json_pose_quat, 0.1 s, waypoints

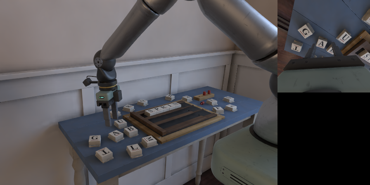R 483 314 870, -7 -6 -100, 62 -78 0, 54. Base. Camera -154 639 1212, 78 -55 -31, -57 -82 1
{"arm": {"position": [0.483, 0.314, 0.870], "rotation": [0.015, 0.943, 0.330, -0.042], "gripper": 0.054}, "base": [0.000, 0.000, 0.000]}

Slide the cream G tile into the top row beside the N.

{"arm": {"position": [0.476, 0.389, 0.859], "rotation": [0.002, 0.856, 0.517, 0.000]}}
